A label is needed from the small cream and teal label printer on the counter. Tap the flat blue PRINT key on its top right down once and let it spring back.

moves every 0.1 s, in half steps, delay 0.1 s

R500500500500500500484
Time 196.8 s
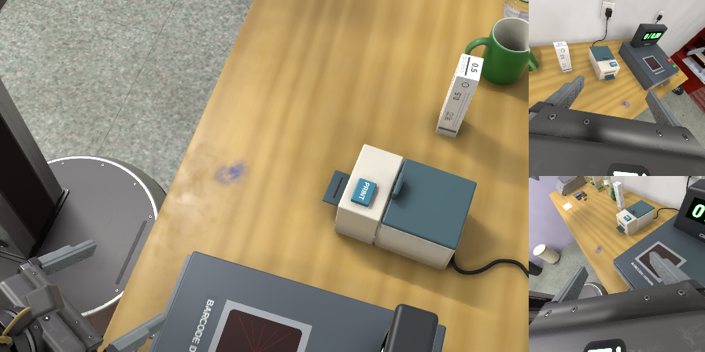C560 R459681320559554560570504429110e359664283 L500667436540551424416487447110e487648546

R507500507499502501500
R518502518499506501469
R534504537499512504500
R547506550496516507473
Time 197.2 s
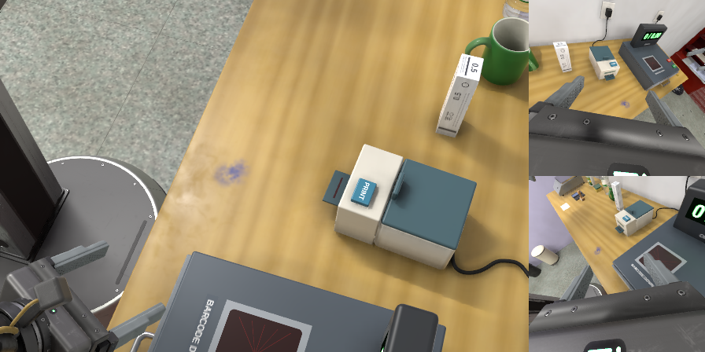C560 R461682323560555559568504427083e360665283 L500667436540551424416487447110e487648546

R561508561496520510500
R569512570494524511482e598518513
R573514574494526511500e603500516
R573514574493526510482e606484519
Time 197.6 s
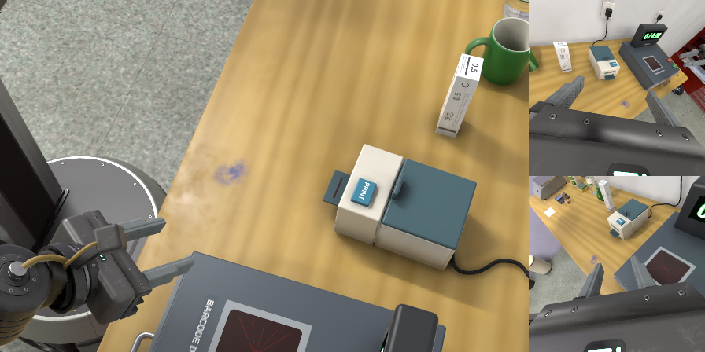C560 R473684335563561548556506418047e375670285 L500667436540551424416487447110e487648546

R573514571493526510500e609474524
R573518571494526511483e612462530
R575520570494526511500e609450536
R575524567494526511483e609442544
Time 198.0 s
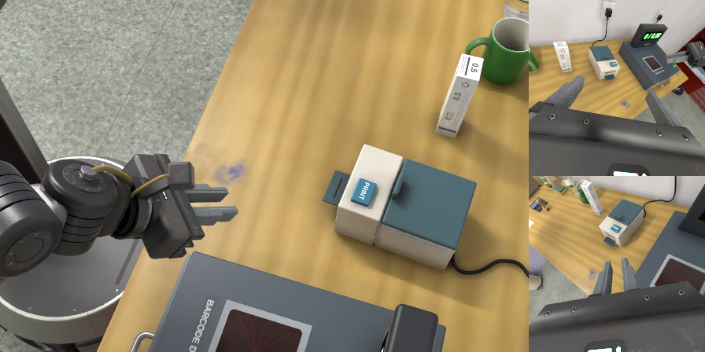C560 R490688351566568532538506408016e403663292 L500667436540551424416487447110e487648546

R575528564494526511500e610446557
R575532561494526511500e607454565
R576536560494528511500e607462580
R576542554494528511500e599462585
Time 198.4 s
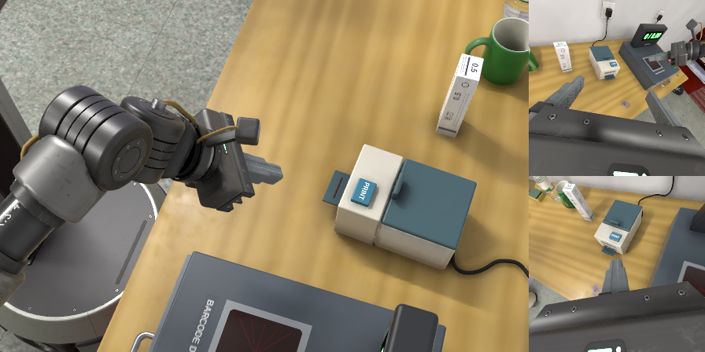C560 R505694364565574517521505402000e424653304 L500667436540551424416487447110e487648546

R571548545494526511500e586476584
R566550536493522510500
R555548524494520508500
R545546514496516507500
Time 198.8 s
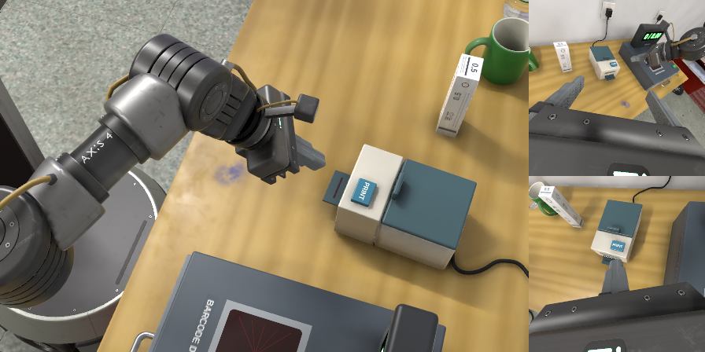C560 R519703372561579504505501400000e439650321 L500667436540551424416487447110e487648546

R533538504497512506500
R521530501499510504500
R513520499
R507512499
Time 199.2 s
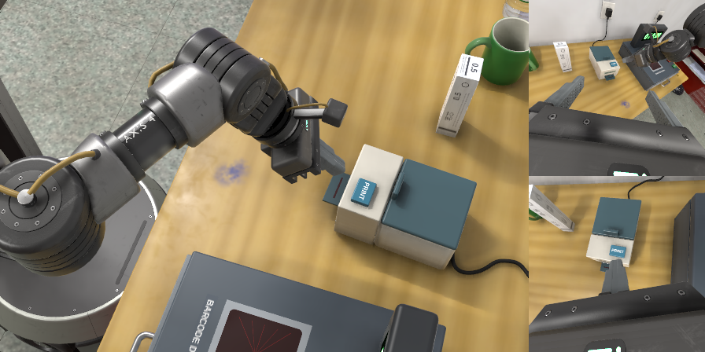C560 R524709372559581499498500400000e443652326 L500667436540551424416487447110e487648546

R503504500500502500500
R500502500
hold
hold
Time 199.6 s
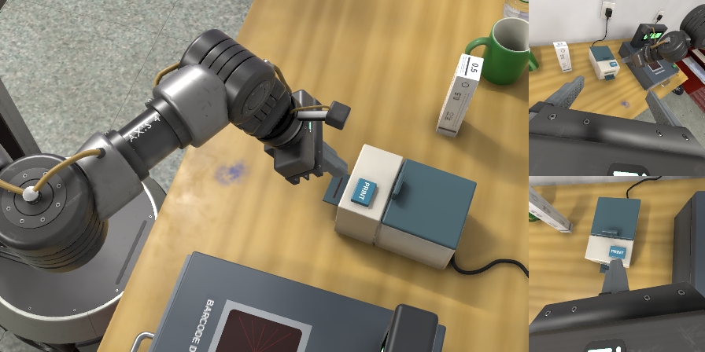C560 R524710372559581498497500400000e444653328 L500667436540551424416487447110e487648546

hold
R511506500
R524514499
R535524499
R542528497
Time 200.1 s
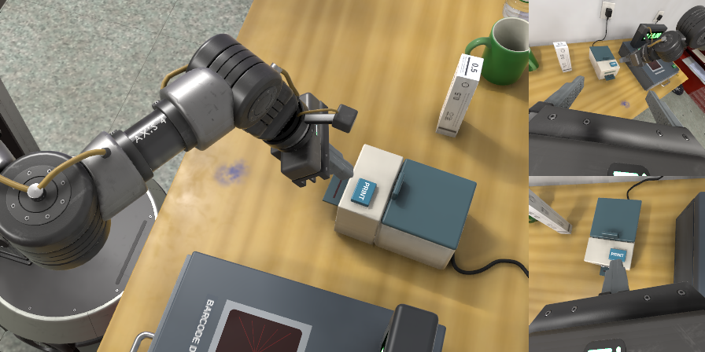C560 R528713372559581498497500400000e445654330 L500667436540551424416487447110e487648546

R541534499
R535534499
R520534500
R510528499
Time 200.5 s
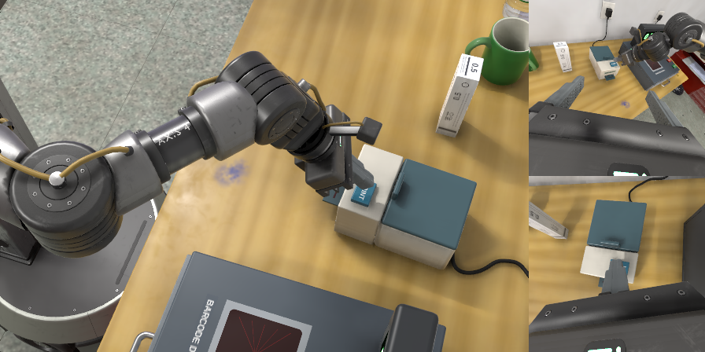C560 R535719372558581498497500400000e447657334 L500667436540551424416487447110e487648546

R503522500
R500520500
R500518500
R499514499
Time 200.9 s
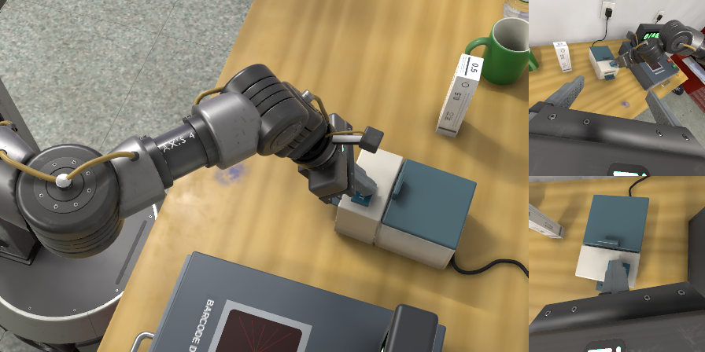C560 R536724372559581498497500400000e447661335 L500667436540551424416487447110e487648546

hold
R499500499 L500500500
R499488499
R499472499
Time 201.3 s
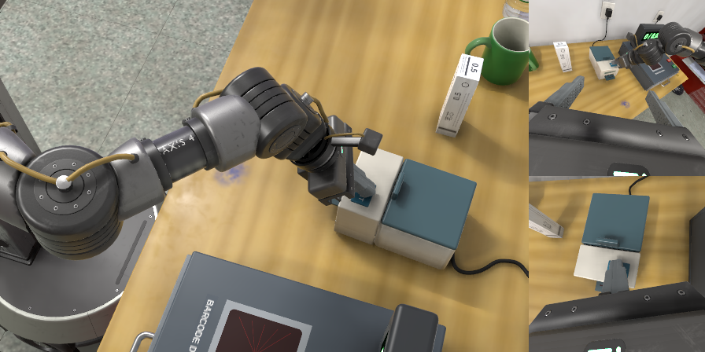C560 R536724372559581498497500400000e447660335 L500667436540551424416487447110e487648546

R494458500
R490456501
R490470501
hold
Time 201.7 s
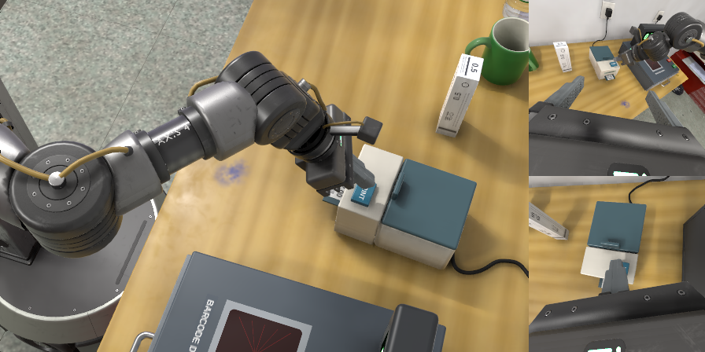C560 R535716372559581498497500400000e447657334 L500667436540551424416487447110e487648546

hold
hold
hold
R492484500500500500522
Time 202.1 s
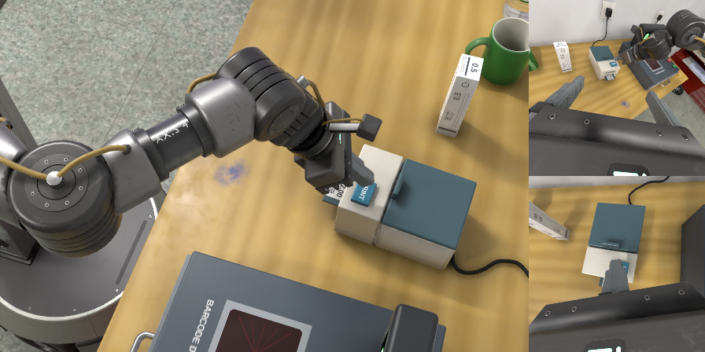C560 R535716372559581498497500400000e447656333 L500667436540551424416487447110e487648546

R480468500500500500540
R469450500500500500540
R458444503500500500540
R448440501500500500540e487456473
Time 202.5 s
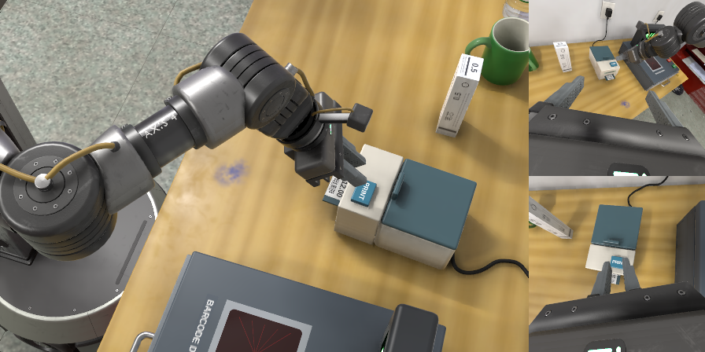C560 R530709372559581498497500400028e446653331 L500667436540551424416487447110e487648546

R439438501500500500540e483436472
R434442501500500500539e479420473
R431444501499500501540e475416474
R434454501500500503532e475420480
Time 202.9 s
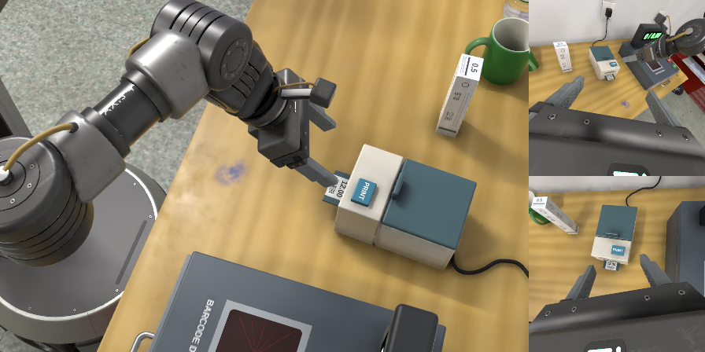C560 R518697372560580498497500400085e442642325 L500667436540551424416487447110e487648546

R441462503e475422486
R453476501e479440490
R467482501e484456496
R483490500
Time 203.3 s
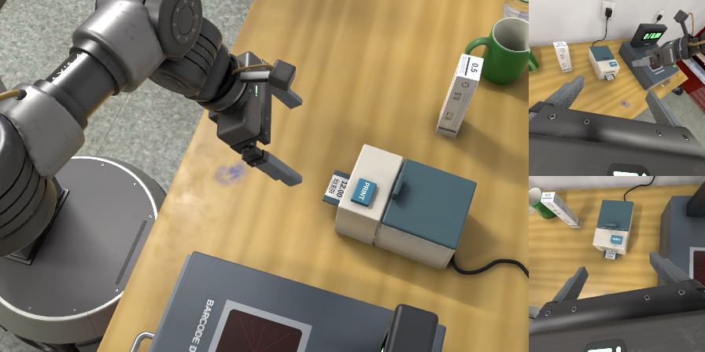C560 R507690373559581498497500400110e437625322 L500667436540551424416487447110e487648546

hold
R499500499
hold
hold
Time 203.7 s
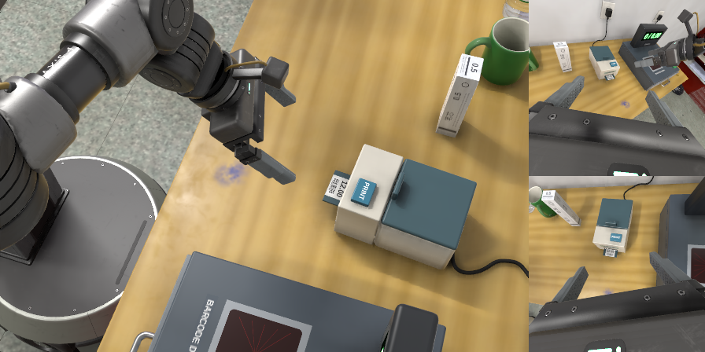C560 R506690373559581498497500400110e436624322 L500667436540551424416487447110e487648546

hold
hold
hold
hold
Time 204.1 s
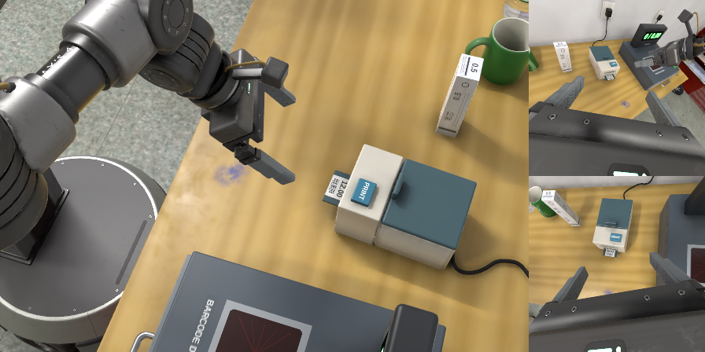C560 R506689373559581498497500400110e436624322 L500667436540551424416487447110e487648546

hold
hold
hold
hold
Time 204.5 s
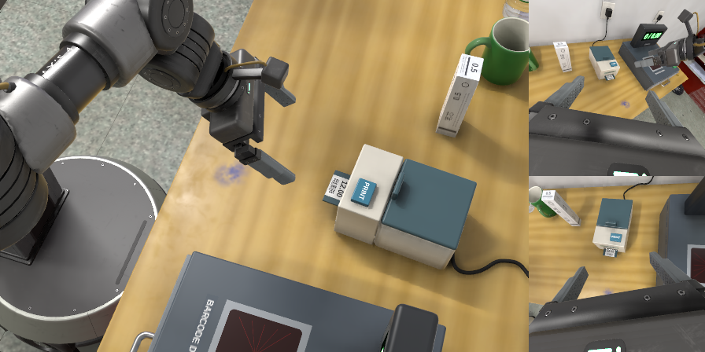C560 R506690372559581498497500400110e436624322 L500667436540551424416487447110e487648546

done
